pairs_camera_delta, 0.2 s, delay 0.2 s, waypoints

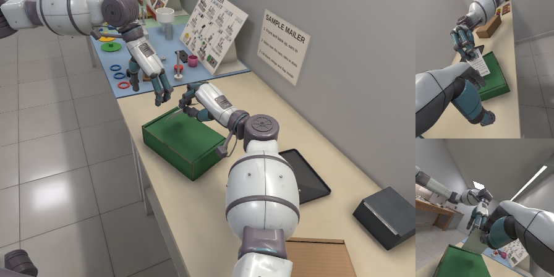R -60 -91 840, -61 6 79, -31 -93 -17, 0, tips 22 52 152, 30 67 154, 6 70 153. L -194 -146 938, -14 69 71, -83 -47 29, 78, tips 21 -9 153, 30 -107 155, 6 -108 154. Base. Camera 690, 6 -73 -68

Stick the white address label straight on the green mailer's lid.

R: position x=+1 y=+19 z=+21 rotation rx=-0.1 ry=+0.0 rz=+0.0 thumb thumb_x=+1 thumb_y=+6 thumb_z=-2 index index_x=-1 index_y=-6 index_z=-3 middle middle_x=+0 middle_y=-3 middle_z=-2 | L: position x=+4 y=+3 z=+3 rotation rx=-0.3 ry=-0.1 rz=+0.0 grip=+1 thumb thumb_x=+0 thumb_y=+0 thumb_z=+0 index index_x=+0 index_y=+0 index_z=+0 middle middle_x=+0 middle_y=+0 middle_z=+0 | base forward=+0 left=+0 turn_left=+0.0
